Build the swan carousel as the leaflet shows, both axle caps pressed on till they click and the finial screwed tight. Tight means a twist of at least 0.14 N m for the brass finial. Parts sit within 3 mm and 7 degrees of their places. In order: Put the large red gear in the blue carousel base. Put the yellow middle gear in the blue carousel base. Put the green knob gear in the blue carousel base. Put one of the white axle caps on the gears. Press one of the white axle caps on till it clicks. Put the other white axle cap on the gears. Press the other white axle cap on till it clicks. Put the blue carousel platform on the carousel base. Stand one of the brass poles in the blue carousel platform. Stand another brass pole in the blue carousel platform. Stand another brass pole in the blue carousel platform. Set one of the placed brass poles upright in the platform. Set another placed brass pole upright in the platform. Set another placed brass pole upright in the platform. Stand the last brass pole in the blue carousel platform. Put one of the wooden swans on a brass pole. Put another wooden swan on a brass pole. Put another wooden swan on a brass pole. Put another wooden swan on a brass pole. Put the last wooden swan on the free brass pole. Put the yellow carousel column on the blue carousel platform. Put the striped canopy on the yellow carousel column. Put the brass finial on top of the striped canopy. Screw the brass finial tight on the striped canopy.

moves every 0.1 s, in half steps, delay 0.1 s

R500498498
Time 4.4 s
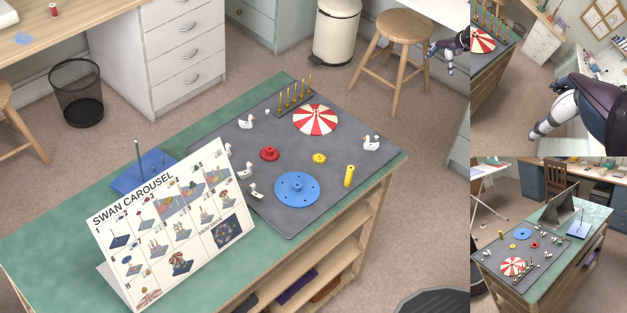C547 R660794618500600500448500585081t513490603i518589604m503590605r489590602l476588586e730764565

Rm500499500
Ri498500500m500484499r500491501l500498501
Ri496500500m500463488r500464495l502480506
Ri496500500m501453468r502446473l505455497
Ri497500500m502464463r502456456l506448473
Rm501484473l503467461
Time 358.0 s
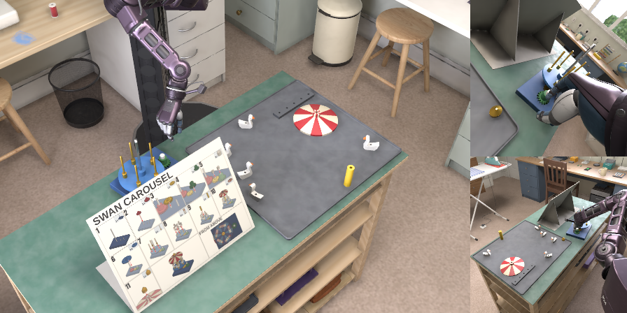C547 R453824569509599493454498411017t513519605i513560605m505537562r492533555l482533550e416741626

R541500523505464513500
R541500521505462515500
R540500519503462516500
R542500518503462514500
R544500518503464514500
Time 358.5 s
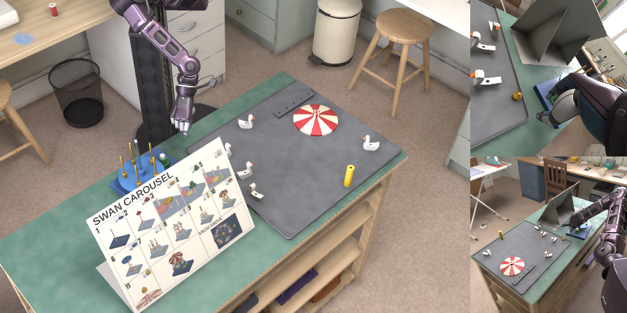C547 R462824574498600499485498401017t513519605i513560605m505537562r492533555l482533550e420738624

R544500516501464514500
R545498512499464515500
R547498509499462515500
R548498507499462515500e524504485
R550496505497462515500e524506485
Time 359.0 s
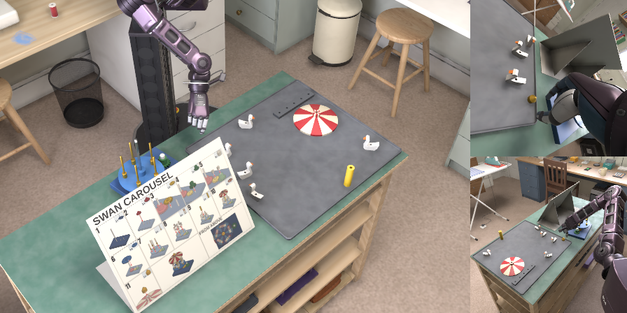C547 R473824577486599497516499401017t513519605i513560605m505537562r492533555l482533550e427737621

R551496500495464515500
R552494494494464513500
R555494488494464513500
R555494479492464514500
R554498471492464512500
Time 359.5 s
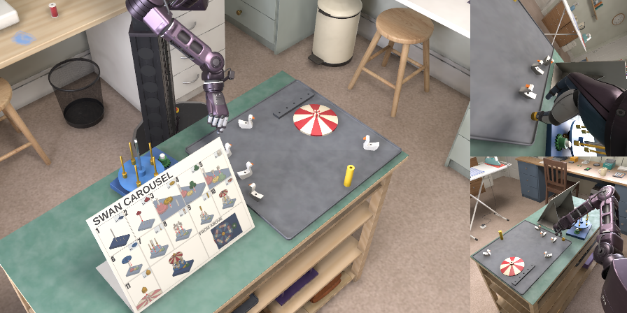C547 R485823576476596487547500412017t513519605i513560605m505537562r492533555l482533550e434738618

R541510472495476507500
R526522479498488502500
R512520490
hold
R500500502498500500500
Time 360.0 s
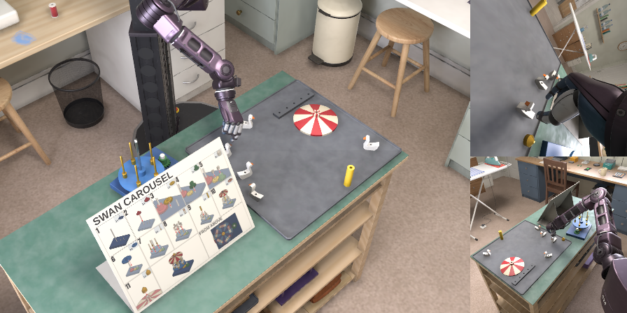C547 R494826570473594480562500421017t513519605i513560605m505537562r492533555l482533550e440742614

hold
hold
R500520502500502500500t500504499i500498500
R500540500t500509498i501493499m500500498r500501498l500500498
R500544500500502500500t500503500i500498500m500500499r499500500l500499500
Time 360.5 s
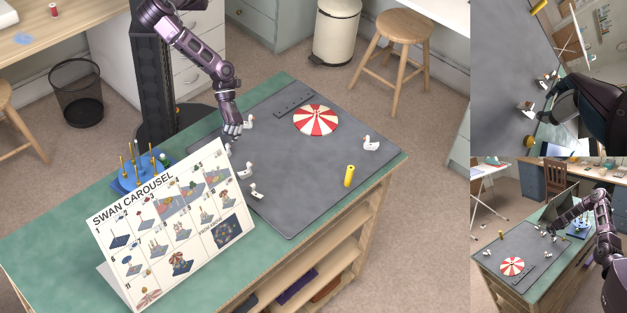C547 R493827570473594479561500421016t513519605i513559605m505537562r492533555l482533550e441742613

R500536500t500506499i500495499m500500499r500500499l500500499
R500524502t499496501i499502501m500500501r500500501l500500501
R501516504
R500506502t500496501
Rt500498500i500501500
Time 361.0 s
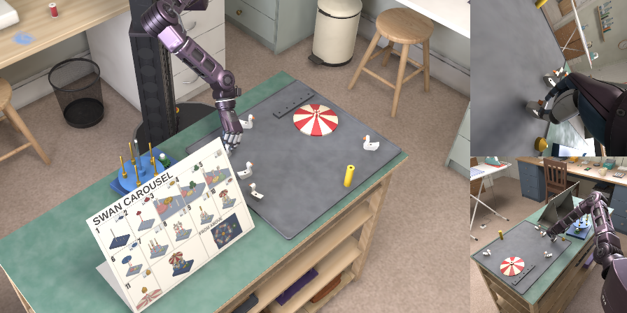C547 R493836569473594479561500421011t512523604i513557606m505536562r492534555l482533550e443747611

hold
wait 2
Rt500505500i500494500
hold
Rt500505500i500494500
Rt500504500i501493500
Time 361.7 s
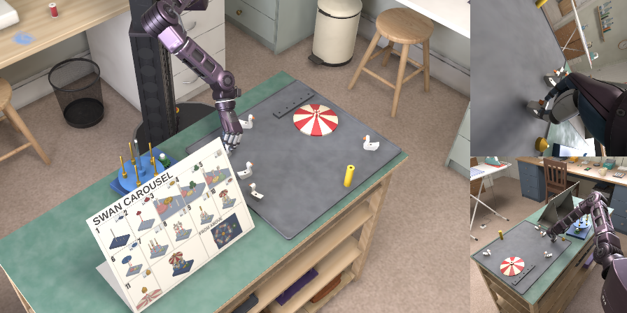C547 R493836569473594479561500421009t513524604i513554606m505536562r492534555l482533550e444748611

Rt500504500i501493500
Ri501495498
Rt501507498i501494497m500500498r500500498l501500498
Rm500500497
R500496502t501510497i501492498r500500497
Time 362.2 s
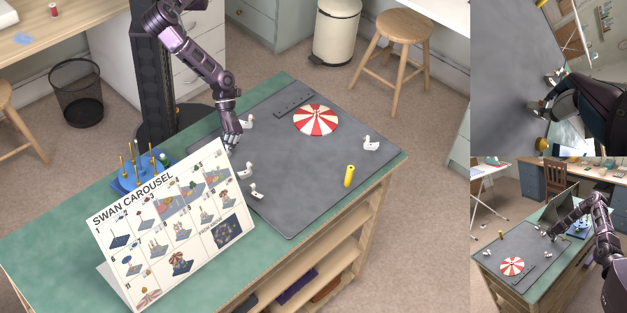C547 R493836569473594479561500421006t512525605i513550606m505537562r492534555l482533550e443747611

R500490502i501491498m500500497l500500498
R500480502
R500466502m500500497r500500498l500500498
R503466504e487488507
R501480504
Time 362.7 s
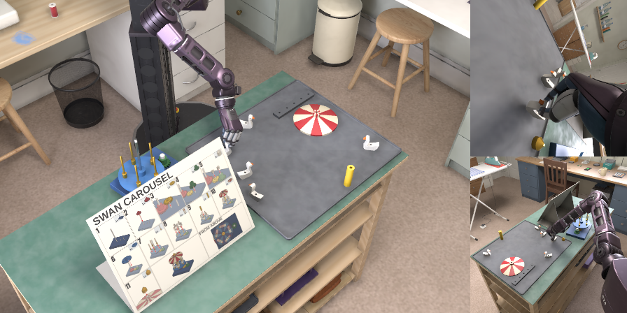C547 R493832569473594479561500420005t513526605i513550606m505537557r492534552l482533547e442745612

hold
hold
Rr500501499l500501499
R500496498
R487484484500504500500
R472468469500508500500
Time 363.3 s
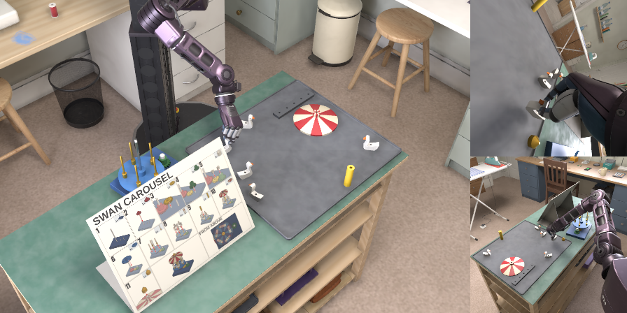C547 R493830569473594479561500421005t513526605i513550606m505537556r492534550l482534545e441744613

R457446455498514500500
R445428447498520500500
R437418445498524502500
R435420445500526502500
R431424446500530502500e492470520
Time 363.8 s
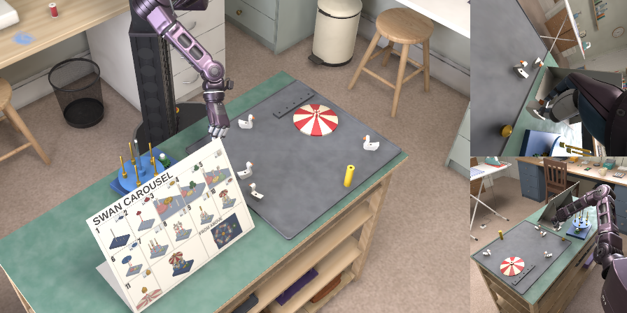C547 R482816558470594483550500413005t513526605i513550606m505537556r492535550l482534545e438735617

R426430445498532500500e490482514
R420436444498532502500e492490510
R416440445498532502500e494498503
R414446443498530502500
R412454443498530502500
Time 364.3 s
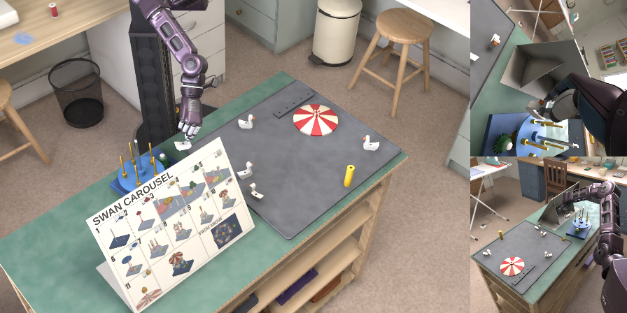C547 R462799544466593491525500403005t513526605i513550606m505537556r492535550l482534545e435730621

R408460442498528502500
R408464442498526502500
R410474446498522502500
R422486454498516502500
R448504471498508502500
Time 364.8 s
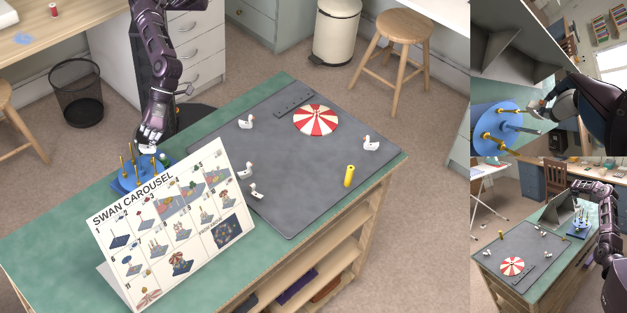C547 R439790529464593499502500400005t513526605i513550606m505537556r492535550l482534545e435737617

R475516484
R493514495
hold
hold
hold
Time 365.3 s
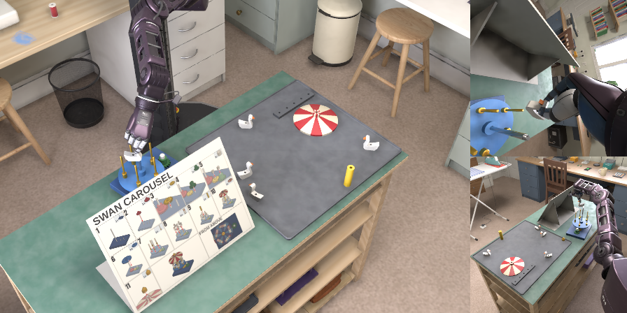C547 R432792525463593500498499400005t513526605i513550606m505537556r492535550l482534545e436743614

R501516506498502500500
R501530506
R503534504498502500500
R503526504
R503520504
